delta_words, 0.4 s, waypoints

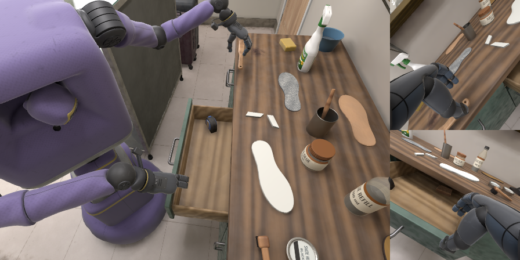R -95 649 278, 4 96 29, 99 0 -14, 63, tips 17 1 105, 26 80 107, 7 80 107. L 172 520 826, 2 100 2, -94 1 35, 48, tips 17 -8 106, 26 -72 106, 7 -72 106. Camera 834, -2 80 60, 100 3 0

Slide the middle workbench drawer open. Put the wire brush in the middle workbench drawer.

R down 3 away 1 tipaway 0 open 1t500499500i500500500m500500500 L right 36 down 25 away 108 tipaway 1 ccw 11 tipright 1 open 1t500500500i500500501m500500501
